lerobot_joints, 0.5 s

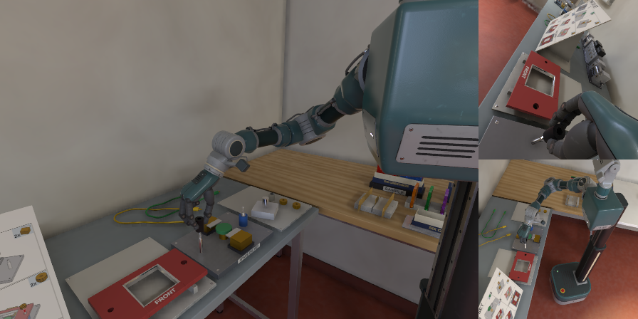R joints 40 48 -62 112 53 -54 6, 478 -63 106, 1 0 -100, 64 77 0, 15, tips 14 30 124, 24 60 126, 5 60 125, -10 43 56, -22 42 51. Torso joints 855. Base. Camera 185 488 477, 29 -91 -31, -95 -30 -1
{"j1.pos": 40.4, "j2.pos": 47.6, "j3.pos": -61.8, "j4.pos": 111.5, "j5.pos": 52.6, "j6.pos": -53.7, "j7.pos": 6.2, "grip.pos": 16, "thumb_x.pos": 14.5, "thumb_y.pos": 29.8, "thumb_z.pos": 124.4, "index_x.pos": 24.4, "index_y.pos": 59.7, "index_z.pos": 125.8, "middle_x.pos": 5.5, "middle_y.pos": 60.3, "middle_z.pos": 125.0, "ring_x.pos": -9.9, "ring_y.pos": 43.2, "ring_z.pos": 55.9, "little_x.pos": -22.0, "little_y.pos": 42.2, "little_z.pos": 50.6, "t1.pos": 854.6, "forward.pos": 0.0, "left.pos": 0.0, "turn_left.pos": 0.0}

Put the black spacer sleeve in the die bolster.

{"j1.pos": 37.5, "j2.pos": 46.2, "j3.pos": -63.0, "j4.pos": 107.6, "j5.pos": 50.3, "j6.pos": -49.7, "j7.pos": 4.5, "grip.pos": 0, "thumb_x.pos": 16.3, "thumb_y.pos": 48.7, "thumb_z.pos": 118.5, "index_x.pos": 21.6, "index_y.pos": 49.6, "index_z.pos": 121.9, "middle_x.pos": 5.4, "middle_y.pos": 52.3, "middle_z.pos": 121.4, "ring_x.pos": -10.2, "ring_y.pos": 42.6, "ring_z.pos": 55.7, "little_x.pos": -21.7, "little_y.pos": 42.2, "little_z.pos": 50.5, "t1.pos": 854.6, "forward.pos": 0.0, "left.pos": -0.1, "turn_left.pos": 0.0}
